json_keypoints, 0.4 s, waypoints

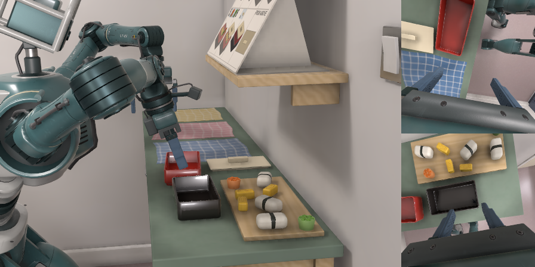R 354 -181 939, 31 0 -95, 0 -100 0, 61. L 331 220 979, 0 0 -100, -100 9 0, 110. Base. Camera 215 -1308 1281, 16 96 -24, 99 -17 -2
{"right": {"points": [316.2, -181.4, 1053.2, 353.6, -140.6, 939.3, 353.5, -221.6, 939.1]}, "left": {"points": [331.8, 219.8, 1099.0, 266.8, 225.8, 979.2, 396.2, 214.0, 978.9]}, "base": [0.0, 0.0, 0.000]}

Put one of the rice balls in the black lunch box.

{"right": {"points": [314.9, -181.4, 1053.6, 352.6, -140.6, 939.8, 352.5, -221.6, 939.6]}, "left": {"points": [330.6, 219.7, 1099.5, 265.7, 225.8, 979.6, 395.2, 214.0, 979.5]}, "base": [22.5, -3.1, 0.000]}
